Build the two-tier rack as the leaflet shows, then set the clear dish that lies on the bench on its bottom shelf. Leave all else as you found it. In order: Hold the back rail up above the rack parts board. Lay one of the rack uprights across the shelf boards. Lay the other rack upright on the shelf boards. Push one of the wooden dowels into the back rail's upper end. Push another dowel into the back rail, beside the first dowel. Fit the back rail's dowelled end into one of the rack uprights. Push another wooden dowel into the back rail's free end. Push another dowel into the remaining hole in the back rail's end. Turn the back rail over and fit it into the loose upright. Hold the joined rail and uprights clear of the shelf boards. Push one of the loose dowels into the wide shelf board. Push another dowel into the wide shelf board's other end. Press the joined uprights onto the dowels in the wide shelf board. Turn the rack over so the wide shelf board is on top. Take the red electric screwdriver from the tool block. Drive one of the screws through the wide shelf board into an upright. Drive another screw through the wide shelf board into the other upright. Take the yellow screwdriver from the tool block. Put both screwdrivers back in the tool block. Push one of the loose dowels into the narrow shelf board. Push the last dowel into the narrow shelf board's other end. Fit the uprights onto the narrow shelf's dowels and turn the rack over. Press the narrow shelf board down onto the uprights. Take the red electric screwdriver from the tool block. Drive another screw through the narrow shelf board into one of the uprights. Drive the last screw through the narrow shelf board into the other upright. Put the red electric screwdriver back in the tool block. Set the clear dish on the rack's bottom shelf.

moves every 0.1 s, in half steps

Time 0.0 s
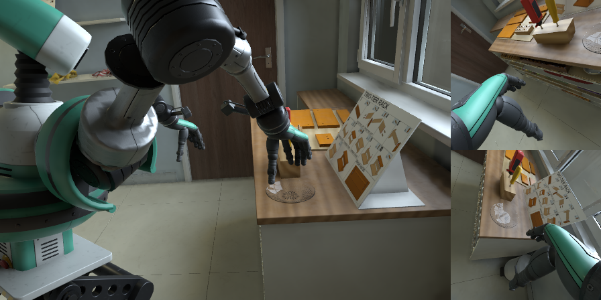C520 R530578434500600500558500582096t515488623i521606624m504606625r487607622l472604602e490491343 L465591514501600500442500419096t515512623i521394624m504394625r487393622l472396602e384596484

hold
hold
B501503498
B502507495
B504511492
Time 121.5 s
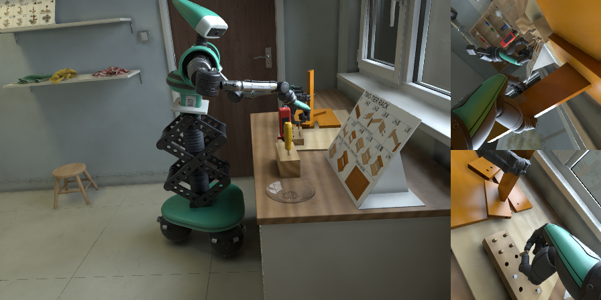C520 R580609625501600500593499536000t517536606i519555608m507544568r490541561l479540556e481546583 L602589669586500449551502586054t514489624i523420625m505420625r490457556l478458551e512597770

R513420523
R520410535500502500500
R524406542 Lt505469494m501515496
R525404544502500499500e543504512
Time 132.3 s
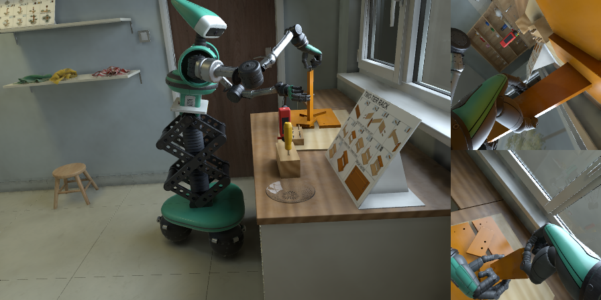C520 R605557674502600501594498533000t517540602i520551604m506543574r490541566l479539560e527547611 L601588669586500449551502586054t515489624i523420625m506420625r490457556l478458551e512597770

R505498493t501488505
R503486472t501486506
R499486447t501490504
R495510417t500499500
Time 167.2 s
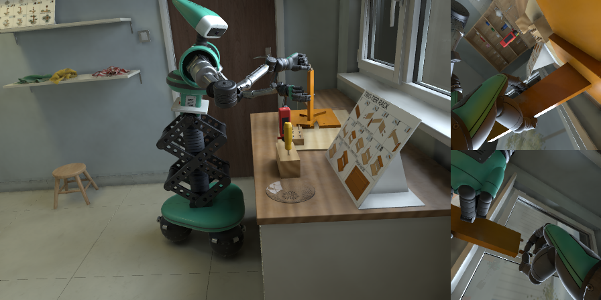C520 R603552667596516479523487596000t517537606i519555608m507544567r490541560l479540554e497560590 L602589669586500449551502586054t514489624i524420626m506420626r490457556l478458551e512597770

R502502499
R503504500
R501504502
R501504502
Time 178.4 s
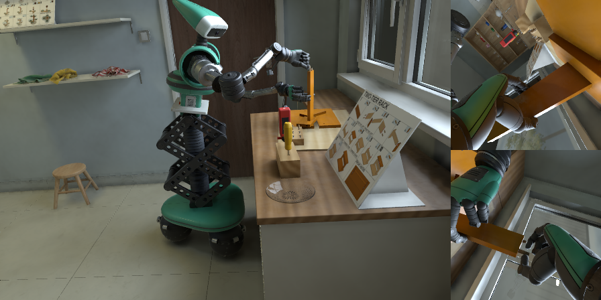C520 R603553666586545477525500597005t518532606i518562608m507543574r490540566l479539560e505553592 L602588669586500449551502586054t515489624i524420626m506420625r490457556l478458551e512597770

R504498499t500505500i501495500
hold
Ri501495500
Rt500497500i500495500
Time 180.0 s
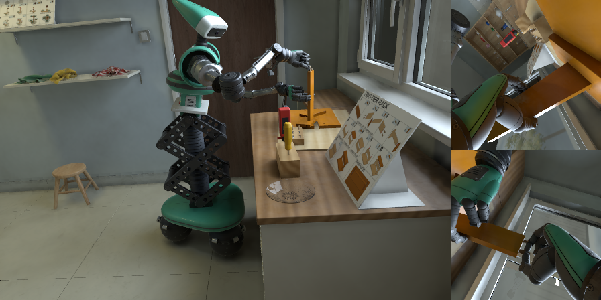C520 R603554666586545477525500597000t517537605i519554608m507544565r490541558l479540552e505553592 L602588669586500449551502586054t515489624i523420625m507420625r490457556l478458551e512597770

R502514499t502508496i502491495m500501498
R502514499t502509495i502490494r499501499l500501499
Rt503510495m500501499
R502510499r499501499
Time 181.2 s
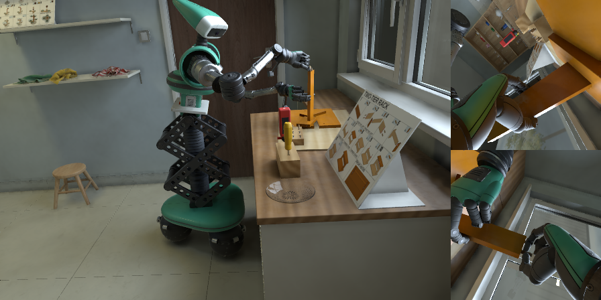C520 R603555666586545477525500597000t517536606i520555608m507545563r490543556l478542551e505553592 L602588669586500449551502586054t515489624i523420625m507420626r490457556l478458551e512597770

R500498500t500497500i501502500
Rt500497501i501503500
Rt500496500i500507500m500500502r500499501l500499501
Rt500498500i498506500m500499505r500500503l500500503
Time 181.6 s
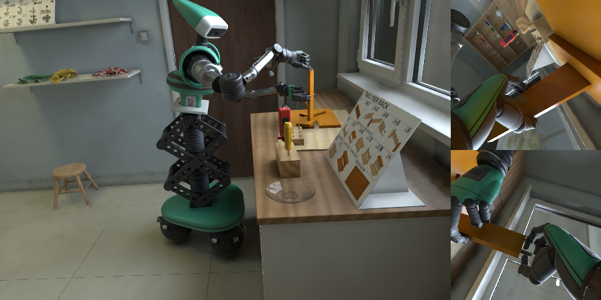C520 R603555666586545477526500597006t517532606i521560608m507545564r490543557l478541552e505553592 L602588669586500449551502586054t515489624i523420625m507420625r490457556l478458551e512597770

Rm500500506r500499504l500499503
Ri498501500m500500506r500497505l501498506
R497498500t501500501m499500506r500498506
R485492504l500500503
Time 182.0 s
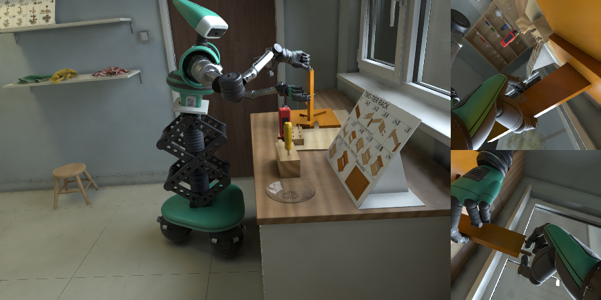C520 R603554666586545477526500597007t517532606i518562608m506544572r490540563l479539558e505553592 L602589669586500449551502586054t515489624i523420625m507420625r490457556l478458551e512597770

R472482507m500499503r500500502l500500502
R475460507r500500502
R485442504501502502500
R497448503512512511500
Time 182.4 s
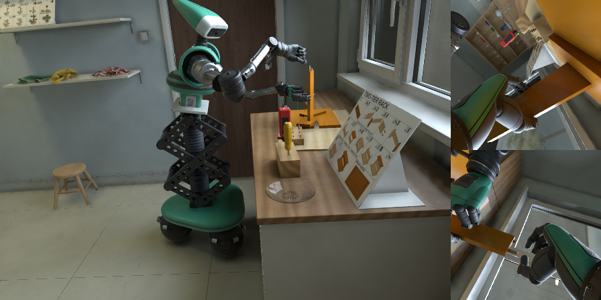C520 R598545668586546476527499596006t518532607i518562608m506543574r490540566l478539559e505551592 L602588669586500449551502586054t515489624i523420625m507420625r490457556l478458551e512597770

R504466502520524522500e538488521
R508482501528532529500e544490529
R510492500532536533500e543494532
R510498500534538536500e543494535
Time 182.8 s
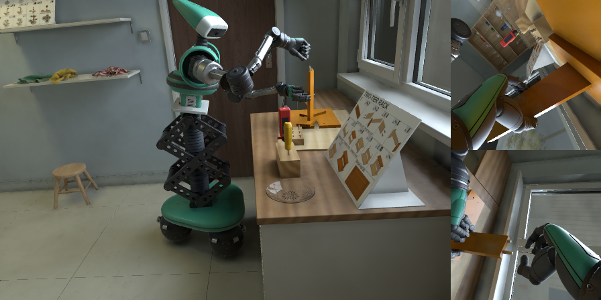C520 R599543667566569471550488586006t518532607i518562608m506543574r490540566l478539559e513549597 L602588669586500449551502586054t515489624i523420625m507420625r490457556l478458551e512597770

R510496500534540536500
R509498498532540536500
R509498498532538536500
R510498497532536533500
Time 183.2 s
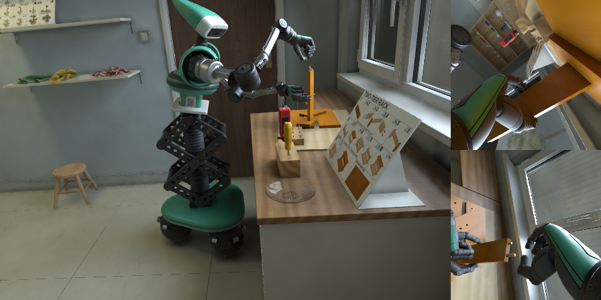C520 R600544667536590476576487564006t518532607i518562608m506543574r490540566l478539559e522547604 L602589669586500449551502586054t515489624i523420625m507420625r490457556l478458551e512597770

R507498497529534530500
R507500497525532528500
R507500497524528527500
R507500497522526524500
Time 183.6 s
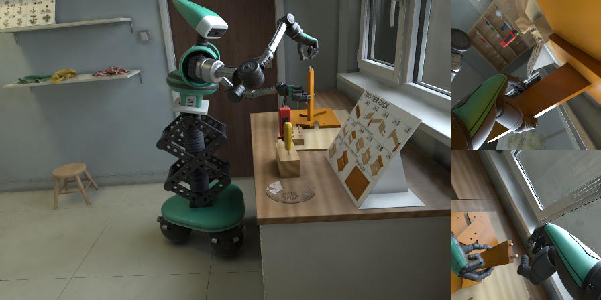C520 R601544667513599489590493543006t518532607i518562608m506543574r490540566l478539559e526546609 L602589669586500449551502586054t515489624i523420625m507420625r490457556l478458551e512597770

R506502495519524521500
R505508496517520517500
R503518497513514513500
R502528499506508508500
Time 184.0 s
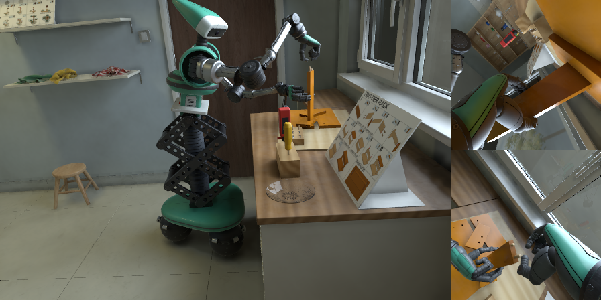C520 R601547667500600499595500530006t518532607i518562608m506543574r490540566l478539559e528546611 L602589669586500449551502586054t515489624i523420625m507420625r490457556l478458551e512597770

R500530497503504503500
R500520500
hold
R500500500
R500500500 Lt505469494i500515498m499515497
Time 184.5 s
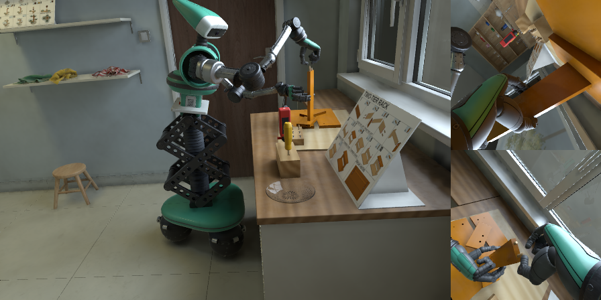C520 R601550666500600500596501530006t518532607i518562608m506543574r490540566l478539559e527548611 L602589669586500449551502586054t515489624i523420625m507420625r490457556l478458551e512597770

Rt500503500i500497500
Rt500505500i500495500
Ri500495500
Ri501495500
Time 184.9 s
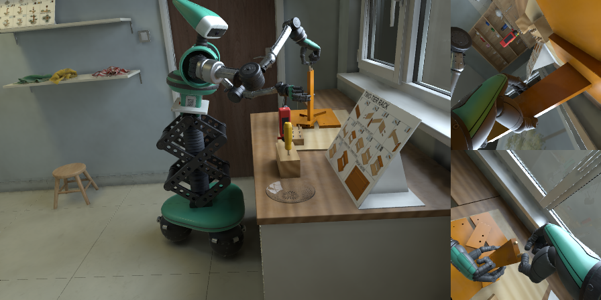C520 R601550666500600499596501530000t518536607i518557608m506543574r490540566l478539559e527548611 L602588669586500449551502586054t515489624i524420625m506420626r490457556l478458551e512597770

Ri501495500
Rt500501500i501495500
Rt500502499i500496499
Rt500503499
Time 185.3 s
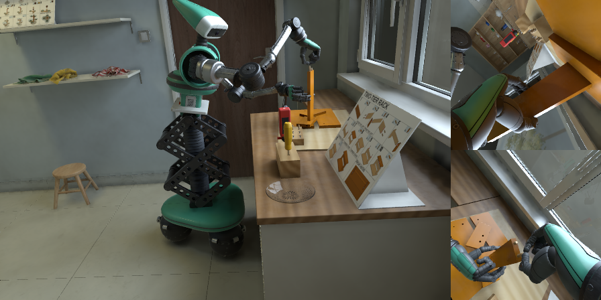C520 R601550666500600499596501530000t518538606i519552608m506543574r490540566l478539559e527548611 L602588669586500449551502586054t515489624i524420625m506420626r490457556l478458551e512597770

R500500500t500504500
R502508499t500504500i500499500
R502516496t500502500i500499500
R502522496t500502498i500497498m500500499r500500499l501500499
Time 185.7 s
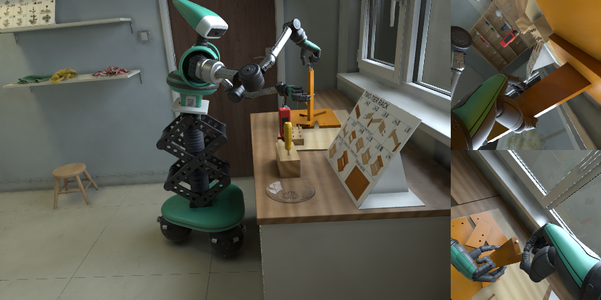C520 R601552666500600500596500530000t518540606i519552608m507543574r490540566l478539559e526549610 L602588669586500449551502586054t515489624i524420625m506420626r490457556l478458551e512597770

R502522499i501496498m500500497r500500497l501500498
R500526500500500500500t502511493i503488493l500500497
R502530499t504521486i505481486m500500497r500500497
R502534499t505526481i506477481m500500497r500500497l501500498
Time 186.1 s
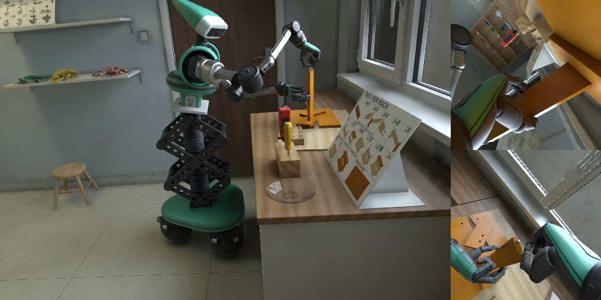C520 R601554666501600500595499530000t517541604i520551606m507543571r490540562l478539556e525551609 L602588669586500449551502586054t515489624i524420625m506420626r490457556l478458551e512597770

R502536499m500500497r500500497l501501498
R503542497t505525482m500500497r500500497l501501498
R503546497m500500497r500500497l500501498
R503548497m500500497l500500498
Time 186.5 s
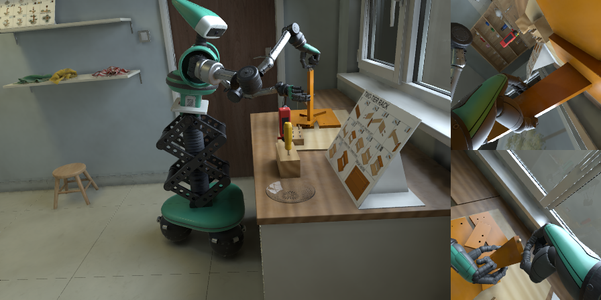C520 R601556666502600501595498530000t517541604i520551605m507543567r490540559l479540554e525552609 L601588669586500449551502586054t516489624i524420625m506420626r490457556l478458551e512597770

R503552497m500500497r500501498l500500498
R503554497l500501498
R503554497i506477483m500501498r500501499
R505552496r499501499
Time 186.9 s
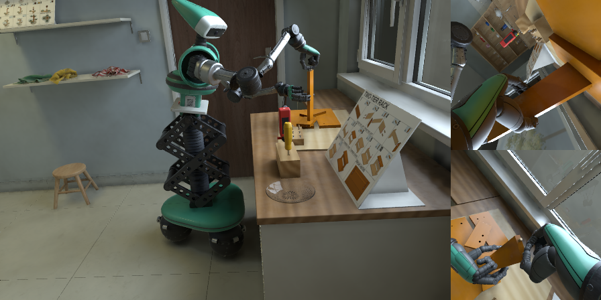C520 R601557666503600501595497530000t517541603i520551605m507544564r490541557l478541551e524553608 L601588669586500449551501586054t516489624i524420625m506420626r490457556l478458551e512597770

Rt504522485i505478485m500501499
Rt503520488i504480488r500502499
Rt503518490i504483490m500500501r500501500
Rt503515492i503485492r500500501l500500501
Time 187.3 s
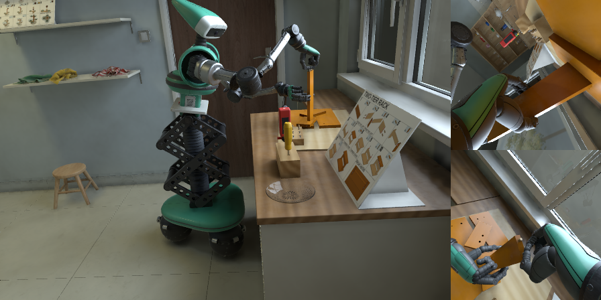C520 R601557666503600501595497530000t517541603i520551605m507545564r490543557l478541551e524553608 L601588669586500449551501586054t516489624i524420625m506420626r490457556l478458551e512597770

Rt502512495i502487495m500500502r500499502
Rt502510497i502490497m500500502l501499502
R503538497t501508498i501491498r500500502l501500501
R503512497t501502501i500499501m500498503r500499504l501498502e500492500
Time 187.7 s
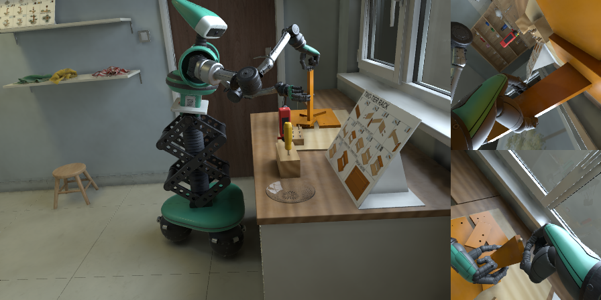C520 R601557666502600500595498530000t518541603i520551605m507544566r490542559l479541553e524553609 L601588669586500449551502586054t516489624i524420625m506420626r490457556l478458551e512597770

R511496491500498503500t500493503i498508503m499500504r500500504l501499505
R521490478503490497500t500490503i498512503m499500506r500500504l500499505
R534502462507484492500m500500506r500500503
R548536448510478487500l500500502
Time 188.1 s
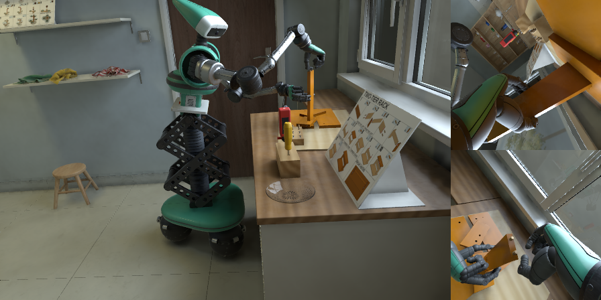C520 R607557661504600503592495538006t518532607i518562608m506543573r490541564l479539558e524552608 L602588669586500449551502586054t515489624i524420625m506420626r490457556l478458551e512597770

R555570448510472484500m500500502r500500502 L500492500
R555590461513466482500r500499501 L500472500t503469494
R552598479515464480500r500499501 L505456509494500505500
R543598493517462479500 L517454530483500514500
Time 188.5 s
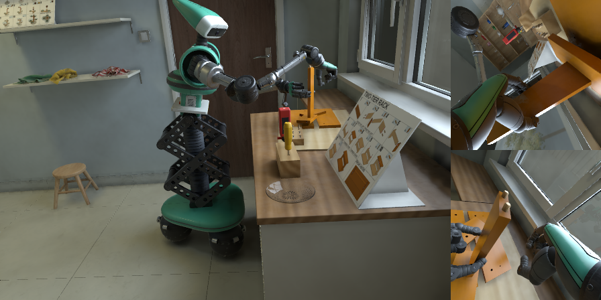C520 R619576654514598515579480558007t518531607i518563608m506543574r490540566l479539559e519560606 L603583670586501449551505586054t518489625i524420625m506420626r490457556l478458551e514595772

R534594511515464480500 L529464551472500523500
R523588528513468482500 L538480567464500532500t499469494
R513576541510472484500 L546492576459500538500
R503564549510476487500 L549496584455500544500
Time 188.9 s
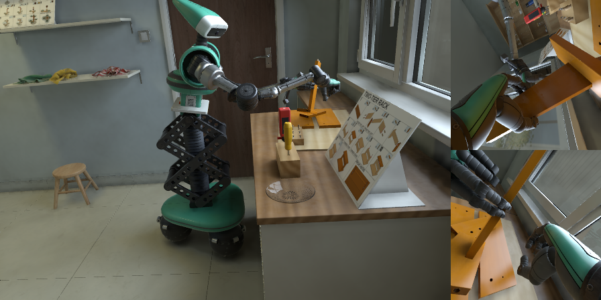C520 R623593661521594528560465572008t518531607i518563608m506543574r490540566l479539559e520570613 L611579684584509447546540579054t516489624i524420625m506420626r490457556l478458551e512597772

R500554548508480488500 L551494585454498545500
R498550545507482489500 L551494585454498545500e504498502
R499538534505486493500 L545496579453500543500e508496504
R499520518 L538496570453500543500
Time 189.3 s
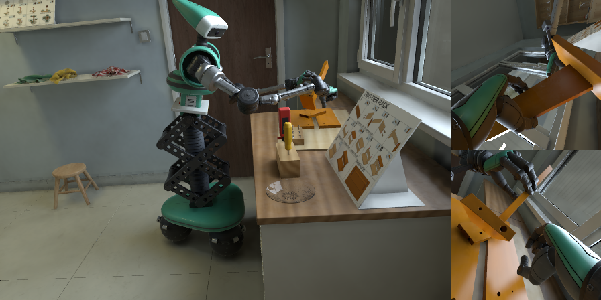C520 R623602670522591535549458577008t518531607i518563608m506543574r490540566l479539559e521576619 L622579702580518442526576559054t514489624i524421626m506420626r490457556l478458551e513596772

L529494551454498545500
R497498500 L516494536454498545500
L508496527452498546500
L509496524452498546500
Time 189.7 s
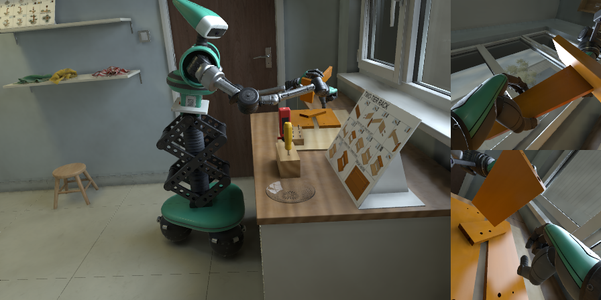C520 R623602670522591535549458577008t518531607i518563608m506543574r490540566l479539559e521576619 L625578709573523435496595529054t513490624i524421626m506420626r490457556l478458551e512597771

L509496524454498545500t505469494i498515498
L509496524453500543500e488508507
L506496523453500543500e487506513
L506496523454498545500e488504514
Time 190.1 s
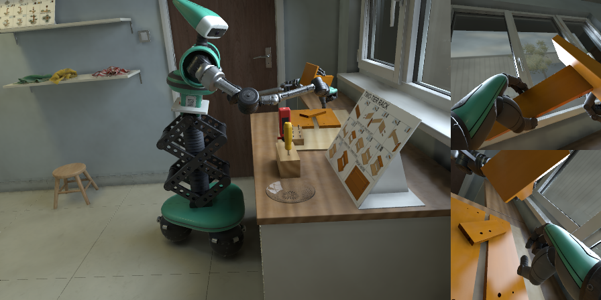C520 R623602670522591535549458577008t518531607i518563608m506543574r490540566l479539559e521576619 L627577714565523427464593497054t514490624i524421626m506420626r490457556l478458551e509599772

L503496520454498545500e488504517
L499498511454500545500e487506516
L490498498454500545500e484510513
L478494479453498543500
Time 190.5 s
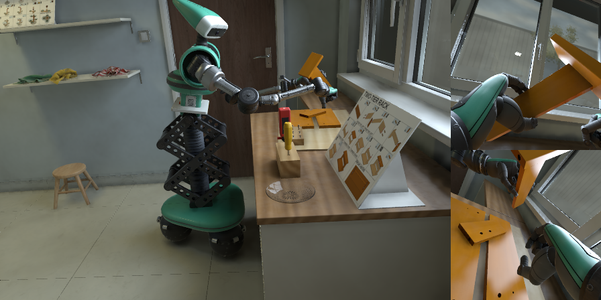C520 R623602670522591535549458577008t518531607i518563608m506543574r490540566l479539559e521576620 L626577715558518420436570469054t514490624i524421626m506420626r490457556l478458551e507600775

L469494468454498542500
L467496465456500541500e495496532
L468496467459500538500
L471496467462500536500t506468494i498515497m500514496
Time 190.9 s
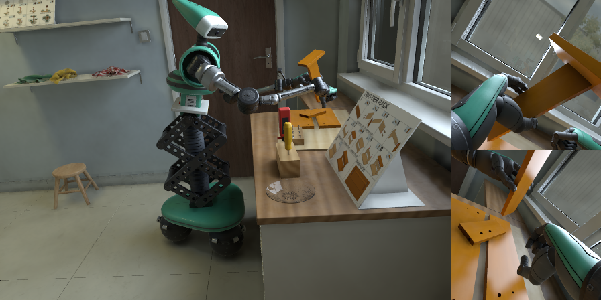C520 R623602670522591535549458577008t518531607i518563608m506543574r490540566l479539559e521576619 L619576708554509416420535452054t514490624i524421626m506420626r490457556l478458551e505600780

L472498469467502532500e507490518
L476498473470500529500
L480502478474500526500
L481510479478502523500
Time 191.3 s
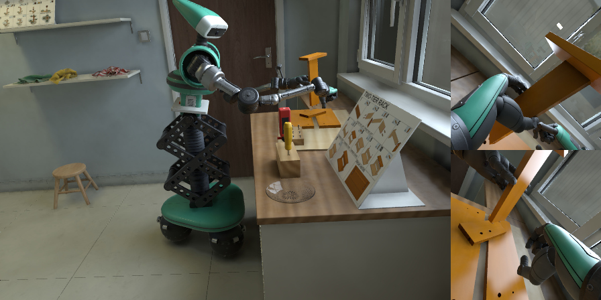C520 R623602670522591535549458576008t518531607i518563608m506543574r490540566l479539559e521576620 L614576702553502415415507447054t517490625i523421625m506421626r490457556l478458551e505600781

L485520484483502517500t502468494
L492528491
L497526497
L498514501
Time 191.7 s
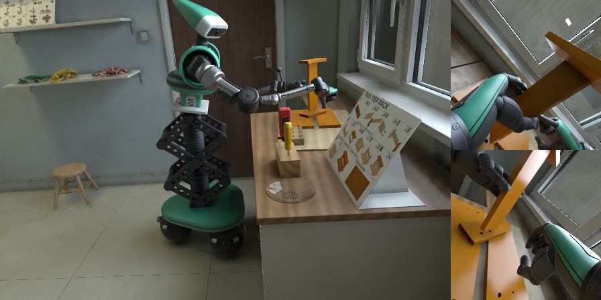C520 R623602670522591535549458577008t518531607i518563608m506543574r490540566l479539559e521576620 L613582700552500415415499448054t516490624i523421625m506421626r490457556l478458551e502602779

hold
hold
Lt501468494
hold
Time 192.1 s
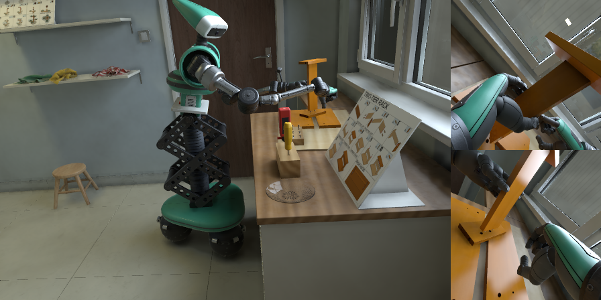C520 R623602670522591535549458577008t518531607i518563608m506543574r490540566l479539559e521576620 L613582701552500415415499448054t515490624i523421625m506421626r490457556l478458551e502602779

hold
L500496500
hold
hold
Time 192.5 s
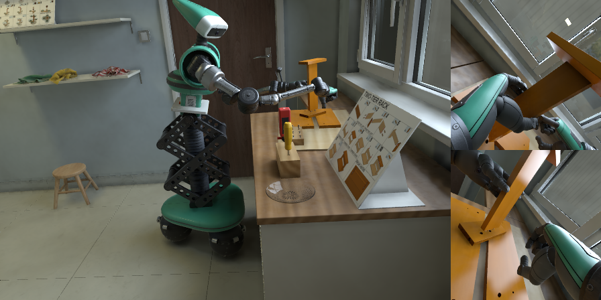C520 R623602670522591535549458577008t518531607i518563608m506543574r490540566l479539559e521576620 L613582701552500415415499448054t514490624i523421625m506421626r490457556l478458551e502602779

hold
L497498497501500502500
L496500495
L498500494503500503500
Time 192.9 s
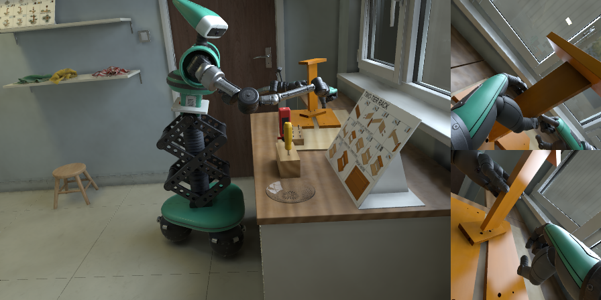C520 R623602670522591535549458577008t518531607i518563608m506543574r490540566l479539559e521576620 L613582700552501415415499448054t514490624i523421625m506420626r490457556l478458551e503602779

L498502494
L498498494503500500500
L496500495503502500500
L497498497
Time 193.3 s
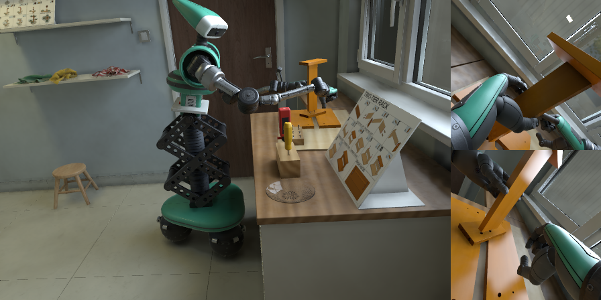C520 R623602670522591535549458576008t518531607i518563608m506543574r490540566l479539559e521576620 L612582699551503414414499448054t514490624i523421625m506420626r490457556l478458551e503601780

L499500498501500502500
L499502498
L499504498
L499504498
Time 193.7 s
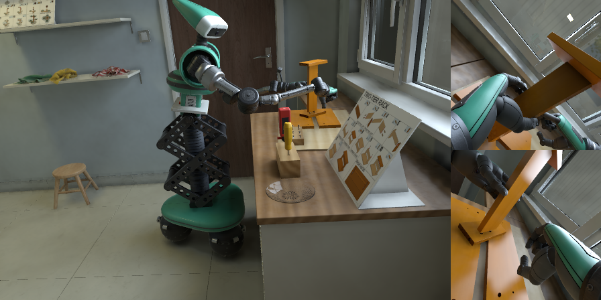C520 R623602670522591535549458577008t518531607i518563608m506543574r490540566l479539559e521576620 L612583698552504414414498448054t514490624i523421625m506420626r490457556l478458551e503601780

L498504501
L498504501
L498504501
L499504498
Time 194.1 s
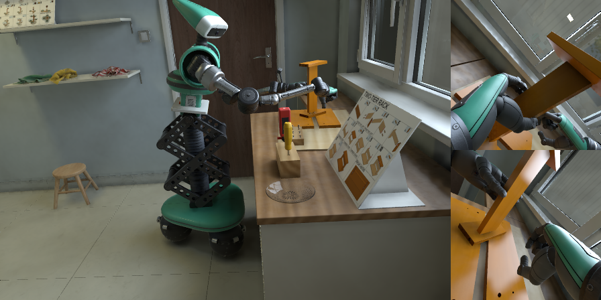C520 R623602670522591535549458577008t518531607i518563608m506543574r490540566l479539559e521576620 L612584699552504414414499448054t514490624i523421625m506420626r490457556l478458551e503602779

L500506500
L500506500501500502500
hold
hold
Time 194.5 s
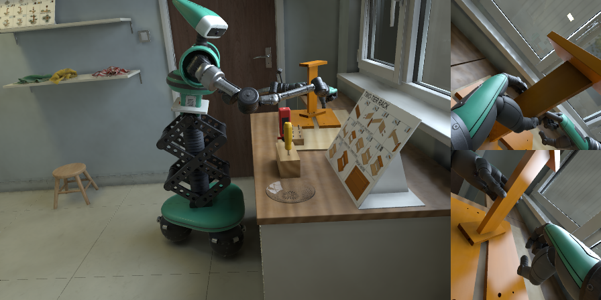C520 R623602670522591535549458577008t518531607i518563608m506543574r490540566l479539559e521576620 L612585699552504414414498448054t516490624i523421625m507421626r490457556l478458551e503602779

hold
hold
hold
R498470510498504501500t500505500i500495500 Li500514498
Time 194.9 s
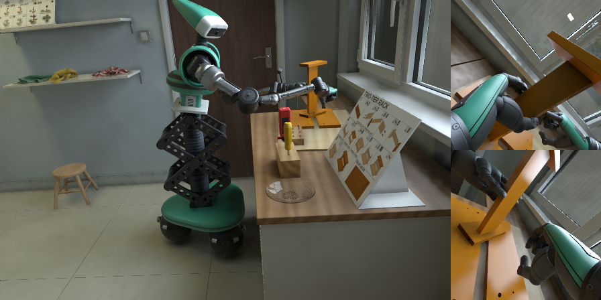C520 R623602670522591535549458576007t518531607i518563608m506543574r490540566l479539559e521576620 L612585698552505414414498448054t516490624i523421625m507421626r490457556l478458551e503602779

R494440518495508504500e502476480
R492416525492510506500i501495500e508464478
R490406529492512509500i501495500
R489394534490516510500t500501500i501495500 L500500500
